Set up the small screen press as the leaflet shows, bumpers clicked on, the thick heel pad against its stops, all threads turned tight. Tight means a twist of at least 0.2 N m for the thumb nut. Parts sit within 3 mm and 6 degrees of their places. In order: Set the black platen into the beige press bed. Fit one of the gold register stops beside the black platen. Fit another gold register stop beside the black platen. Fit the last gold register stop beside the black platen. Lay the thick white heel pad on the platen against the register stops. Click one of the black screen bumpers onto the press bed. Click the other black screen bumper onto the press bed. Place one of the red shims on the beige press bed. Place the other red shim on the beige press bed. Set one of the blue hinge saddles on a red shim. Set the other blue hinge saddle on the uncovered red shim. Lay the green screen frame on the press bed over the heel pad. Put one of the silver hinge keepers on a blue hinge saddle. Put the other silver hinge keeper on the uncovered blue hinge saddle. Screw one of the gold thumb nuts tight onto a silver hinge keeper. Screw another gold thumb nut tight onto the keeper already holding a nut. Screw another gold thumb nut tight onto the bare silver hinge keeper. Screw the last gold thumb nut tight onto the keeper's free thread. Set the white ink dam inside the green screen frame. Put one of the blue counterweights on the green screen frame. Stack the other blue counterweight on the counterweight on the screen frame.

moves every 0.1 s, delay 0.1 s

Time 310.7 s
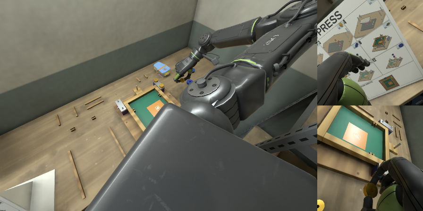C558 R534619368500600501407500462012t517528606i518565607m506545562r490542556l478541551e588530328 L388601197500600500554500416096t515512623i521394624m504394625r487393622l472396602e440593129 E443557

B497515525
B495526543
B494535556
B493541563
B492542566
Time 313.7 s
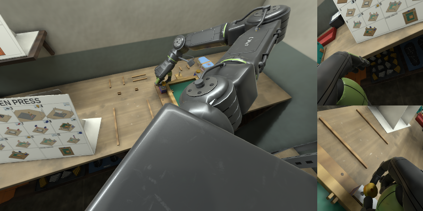C558 R508623365500600501415500447012t517528606i518565607m506545562r490542556l478541551e577539341 L388601197500600500554500416096t515512623i521394624m504394625r487393622l472396602e440593129 E443557

R499499500
hold
R499500500
R499501500
R499502499500500501500
R499502499
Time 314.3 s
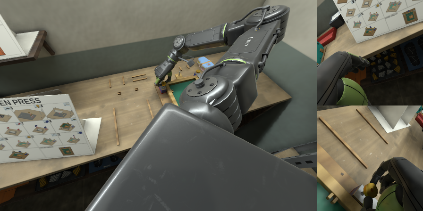C558 R508623366500600501415500447012t517528606i518565607m506545562r490542556l478541551e577539341 L388601197500600500554500416096t515512623i521394624m504394625r487393622l472396602e440593129 E443557

R499502500
R499503500
R500504500
R500504500
R500504500
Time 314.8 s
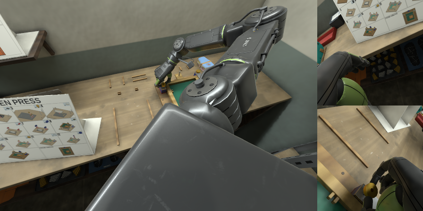C558 R507625366499600501415499447012t517528606i518565607m506545562r490542556l478541551e577540341 L388601197500600500554500416096t515512623i521394624m504394625r487393622l472396602e440593129 E443557

R500503499
R500503499
R499503500
R499503500
hold
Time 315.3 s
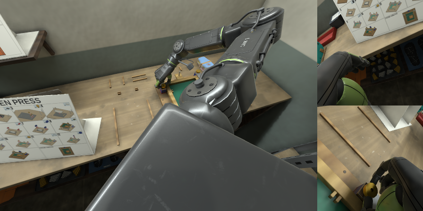C558 R507628366499600501415499447012t517528606i518565607m506545562r490542556l478541551e576540342 L388601197500600500554500416096t515512623i521394624m504394625r487393622l472396602e440593129 E443557

R499499500
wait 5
Rt500503499i500497499
Rt500501500i500499500
Rt500498500i500502500
Rt500496500i500504500
Rt499494501i499505499m500499502r500499501l500499501
Rt499495500i499505500m500499505r500497503l500499504
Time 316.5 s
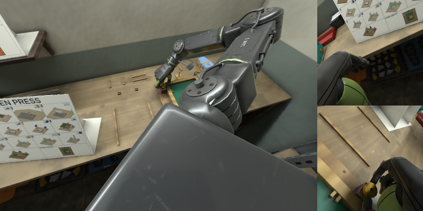C558 R507628366499600501415499447016t517526606i518568608m506545562r490542556l478541551e576540342 L388601197500600500554500416096t515512623i521394624m504394625r487393622l472396602e440593129 E443557

Ri499503500m500499506r500499506l500499503
Rt500500499m500500506r500499505l501499506
R502499500m500500506l501499504
R505499502m500500505r500500502l501499504
R506499506501500499500r500500502
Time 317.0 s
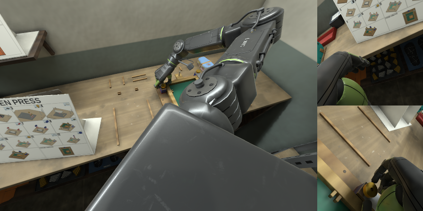C558 R508628366499600501415499447021t517522606i517572607m506544572r490540563l479539558e576540342 L388601197500600500554500416096t515512623i521394624m504394625r487393622l472396602e440593129 E443557

R504499514r500500502
R496499514i500499500m500500501r500500502
R480499499500500500500
R475500484i500498500
R492499483
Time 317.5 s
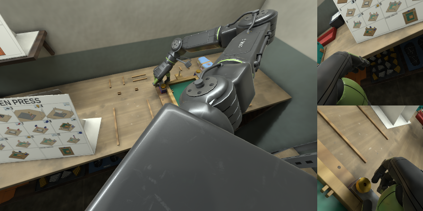C558 R504628368500600501415500447021t517522606i517572608m506544574r490540566l479539560e574542343 L388601197500600500554500416096t515512623i521394624m504394625r487393622l472396602e440593129 E443557

R508499485
R509499480t502500500
R510499481t504501500
R520499495t505503500
R523499511t503503499
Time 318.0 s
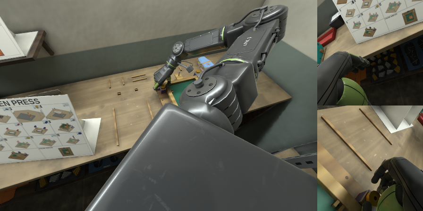C558 R507628361499600501415500447022t516521607i517571608m506544574r490540566l479539560e576539341 L388600197500600500554500416096t515512623i521394624m504394625r487393622l472396602e440593129 E443557

R506499516t501501500
R490500515t499500500
R491500521
R491500517
R480500500i501496499
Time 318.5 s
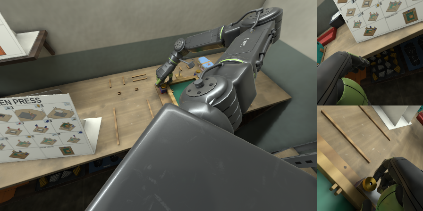C558 R509627370500600501415500447021t517523607i516574608m506544574r490540566l479539560e576541343 L388601198500600500554500416096t515512623i521394624m504394625r487393622l472396602e441593129 E443557

R476500484
R493499483i500500499
R508499485i500501500
R509499480
R510499481t504501499
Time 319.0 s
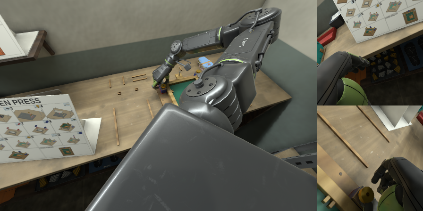C558 R505628364500600502415501447022t513521607i517571607m506544574r490540566l479539560e575541342 L388601197500600500554500416096t515512623i521394624m504394625r487393622l472396602e440593129 E443557

R520499495t505502498
R522499512t503503498
R506499517t500501499
R490500515t499500500
R491500520i499498500
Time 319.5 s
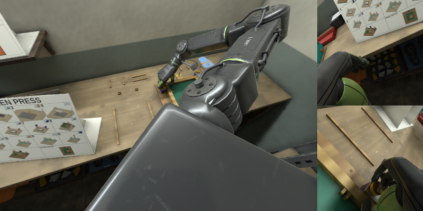C558 R511628366499600501415500447021t518523606i517573608m506544574r490540566l479539560e577539341 L388601198500600500554500416096t515512623i521394624m504394625r487393622l472396602e440593130 E443557

R491500517
R479500500
R475499485i500498499
R492499483
R509499485
